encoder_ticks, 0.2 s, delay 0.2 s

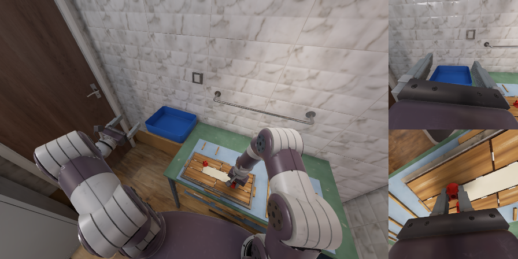R joints -7 24 40 102 0 13 35, 380 -151 73, 0 0 -100, 48 87 0, 26. L joints 60 -5 61 89 -70 -82 -160, 443 431 400, 98 -16 7, -14 -97 -21, 94. Torso joints 766. Base. Camera 22 16 826, 70 14 -70, 19 -98 0
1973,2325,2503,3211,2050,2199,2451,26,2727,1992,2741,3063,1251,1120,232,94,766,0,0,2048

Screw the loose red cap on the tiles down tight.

1971,2326,2503,3210,2043,2201,3028,16,2727,1993,2741,3063,1251,1119,232,94,766,0,0,2048
